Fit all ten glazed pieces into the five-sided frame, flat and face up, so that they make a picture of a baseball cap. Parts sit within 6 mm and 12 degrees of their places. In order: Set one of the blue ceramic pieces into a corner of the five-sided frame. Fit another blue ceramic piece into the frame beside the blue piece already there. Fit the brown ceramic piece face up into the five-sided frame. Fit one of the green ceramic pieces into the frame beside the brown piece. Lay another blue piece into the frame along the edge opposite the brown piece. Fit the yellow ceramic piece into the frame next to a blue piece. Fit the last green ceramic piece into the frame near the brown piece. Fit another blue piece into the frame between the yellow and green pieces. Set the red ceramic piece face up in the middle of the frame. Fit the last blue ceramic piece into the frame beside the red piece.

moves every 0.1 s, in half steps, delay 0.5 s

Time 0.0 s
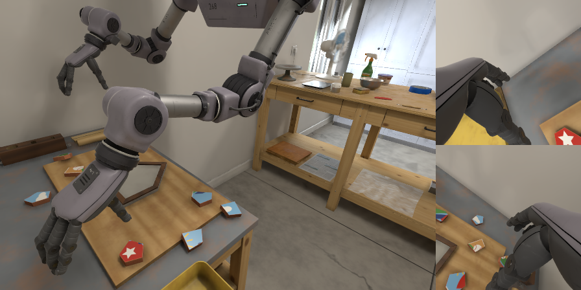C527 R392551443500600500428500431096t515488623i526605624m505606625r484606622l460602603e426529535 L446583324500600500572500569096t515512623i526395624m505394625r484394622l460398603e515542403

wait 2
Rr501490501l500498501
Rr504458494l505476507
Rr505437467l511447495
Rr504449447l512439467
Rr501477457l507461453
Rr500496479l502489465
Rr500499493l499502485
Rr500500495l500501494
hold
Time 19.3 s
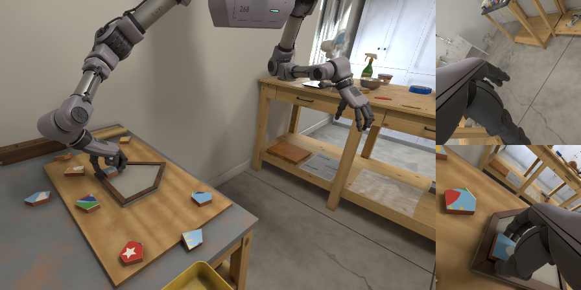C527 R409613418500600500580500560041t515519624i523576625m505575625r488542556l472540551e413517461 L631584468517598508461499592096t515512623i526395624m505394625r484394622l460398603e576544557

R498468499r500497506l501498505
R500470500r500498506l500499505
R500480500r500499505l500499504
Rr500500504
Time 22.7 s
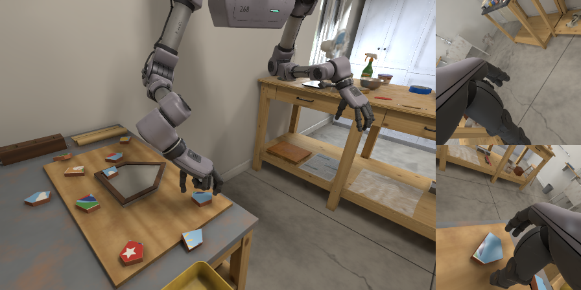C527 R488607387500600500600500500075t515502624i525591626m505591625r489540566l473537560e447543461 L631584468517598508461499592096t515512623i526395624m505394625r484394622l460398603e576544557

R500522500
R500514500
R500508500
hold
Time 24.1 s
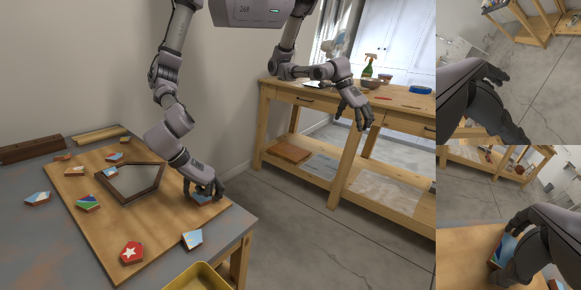C527 R489617392500600500600500500072t515503624i524591626m505590625r489540566l473537560e450546465 L631584468517598508461499592096t515512623i526395624m505394625r484394622l460398603e576544557

Rm500495500l500500497
R500494500t501511499i499493499m500492499r500500497
R500484500r500500497l500500498
R499470502500502500500t500510499l500500498
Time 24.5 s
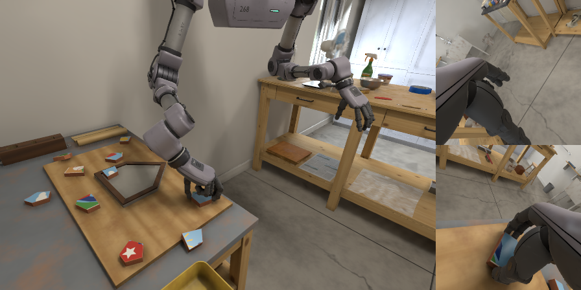C527 R489617392500600500600500500060t515510624i524584626m505584625r489540565l473537559e450546465 L631584468517598508461499592096t515512623i526395624m505394625r484394622l460398603e576544557

R499458504500506500500t500512499m500494499r500500497l500500498
R501460518500520500500
R498468537500540500500t501512499i500495500r500501497l500501498
R498482557500558500500
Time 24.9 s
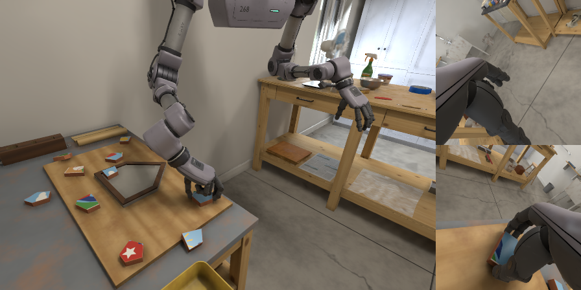C527 R489616392500600500600500500058t515511625i524584625m505584625r489540562l473537556e450546465 L631584468517598508461499592096t515512623i526395624m505394625r484394622l460398603e576544557

R497492567500572500500
R499498571498578499500r500501499l500501498
R498500573498580499500
R498502573500580500500
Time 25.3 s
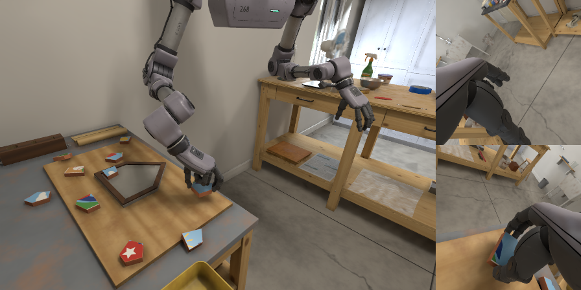C527 R489608395500600500599500489058t514511624i524583625m505583625r489540559l473538554e445544469 L631584467517598508461499592096t515512623i526395624m505394625r484394622l460398603e576544557

R499504568500576500500r500502499l500501499
R500506554500560500500
R500506538499542502500
R499504517500522503500
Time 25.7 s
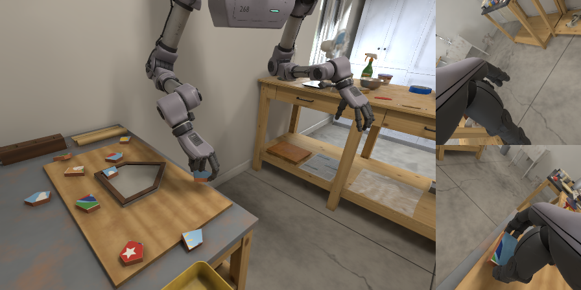C527 R488606409500600500580500440058t515511624i524583625m505583625r488541557l473539552e441542493 L631584468517598508461499592096t515512623i526395624m505394625r484394622l460398603e576544557

R499504507
hold
hold
hold
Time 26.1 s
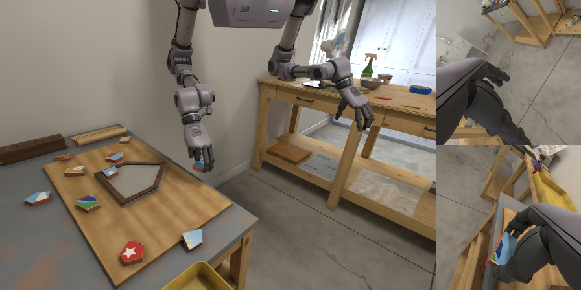C527 R488606422501600500541500409058t515511624i524583625m505583625r488543556l472540551e457540518 L631584468517598509461499592096t515512623i526395624m505394625r484394622l460398603e576544557

B500495495
B501483484
B502468469
B502454456
B502445448
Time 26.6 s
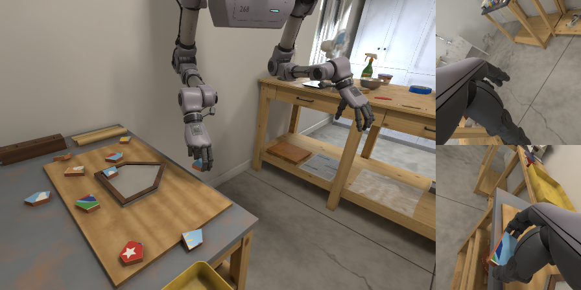C527 R488607424499600500535500407058t515511624i524583625m505583625r488543556l472540551e462539522 L631584468517598508461499592096t515512623i526395624m505394625r484394622l460398603e576544557

B502441444
B502442444
B502448449
B502457458
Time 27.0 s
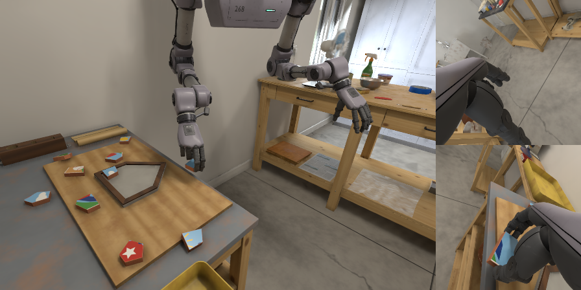C527 R479607423500600500531500405058t515511624i524583625m505583625r488543556l472540551e457539523 L623583460518598508466499594096t515512623i526395624m505394625r484394622l460398603e572544552

B501470471
B500486486
hold
hold
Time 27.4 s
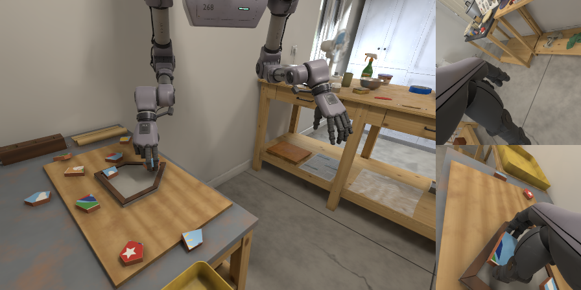C527 R442607423499600500516500401058t515511624i524583625m505583625r488543556l472540551e437539525 L591584436519598505481499598096t515512623i526395624m505394625r484394622l460398603e556544535

hold
hold
hold
R494508501
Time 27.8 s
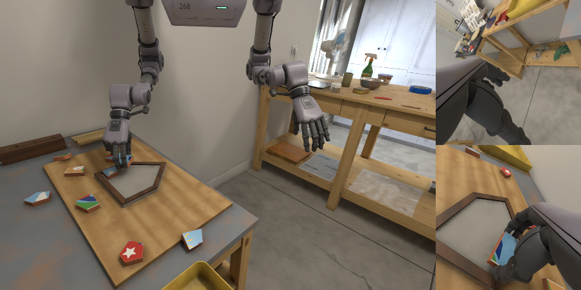C527 R421607426500600500506500400058t515511624i524583625m505583625r488543556l472540551e426539528 L571584426519598503490499600096t515512623i526395624m505394625r484394622l460398603e545544527

R489516501
R490514500
R496508499
hold
